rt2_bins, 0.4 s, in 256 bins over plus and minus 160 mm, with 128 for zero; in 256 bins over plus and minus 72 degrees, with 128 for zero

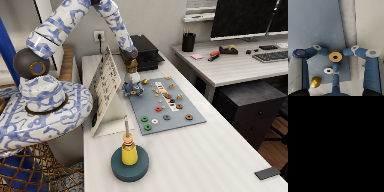R 451 193 9, 1 0 -100, -72 69 0, 40, tips 0 -28 133, 24 14 132, -24 14 132. Base. Camera 284 -670 607, 21 79 -57, 96 -27 -1

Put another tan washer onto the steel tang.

0 128 128 128 128 128 128 209 128 133 128 123 125 128 133 125 128 128 128 128
